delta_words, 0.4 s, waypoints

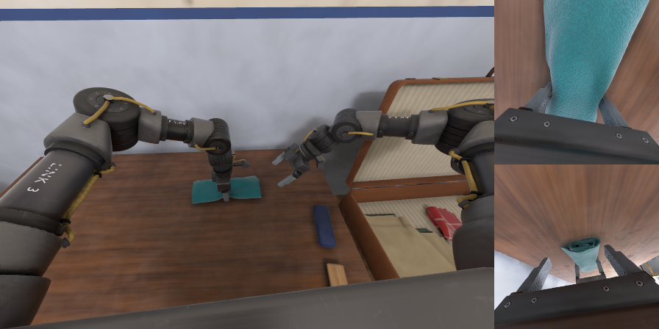R 125 517 410, -62 79 -6, 9 0 -100, 100. L -86 587 376, 0 100 1, 8 1 -100, 79. Base. Head -6 49. Camera 723, 0 75 66, 100 0 0

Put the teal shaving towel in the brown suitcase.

R left 1 away 1 tipright 1 L right 0 tipaway 0 close 11 E502500
